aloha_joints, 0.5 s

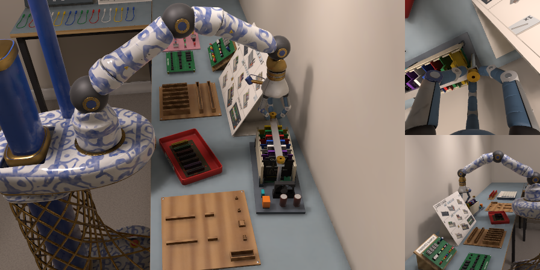R joints -12 51 -5 68 5 61 -24, 637 91 141, 0 0 -100, 86 51 0, 26, tips 0 -21 145, 18 11 146, -18 11 146. Torso joints 577. Base. Camera 321 -1063 1003, 5 78 -63, 100 -9 -3
[-0.209, 0.884, -0.096, 1.193, 0.085, 1.068, -0.424, 0.18, 0.000, -0.021, 0.145, 0.018, 0.011, 0.146, -0.018, 0.011, 0.146, 0.577, 0.000, 0.000, 0.000]

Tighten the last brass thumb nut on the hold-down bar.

[-0.074, 0.888, 0.149, 1.190, -0.132, 1.072, -1.376, 0.18, 0.000, -0.020, 0.146, 0.017, 0.009, 0.145, -0.018, 0.012, 0.145, 0.577, 0.000, 0.000, 0.000]
